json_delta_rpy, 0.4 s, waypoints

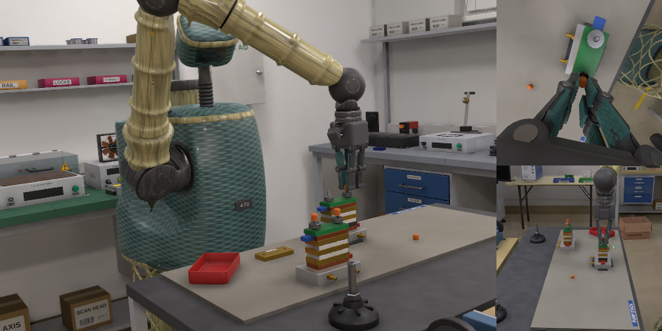R 548 69 149, 0 1 -100, -100 8 0, 13. Camera 1482 -972 410, -78 61 -15, 62 78 -6

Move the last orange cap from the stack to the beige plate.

{"arm": {"position": {"x": -0.6, "y": -0.1, "z": 20.0}, "grip": 0.00}}
